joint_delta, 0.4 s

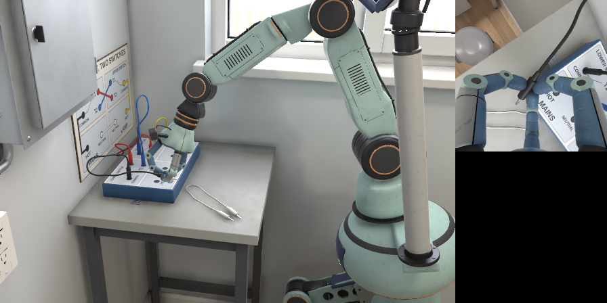R joints -9 7 108 20 31 56, 509 132 886, 35 26 -90, 48 -88 -7, 8, tips 0 -16 131, 7 7 129, -8 7 129. Torso joints 108. Base. Camera 167 1156 1465, 15 -89 -43, -99 -17 1

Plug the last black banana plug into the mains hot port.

R550484543796438118492t500507496i496495496m504495497
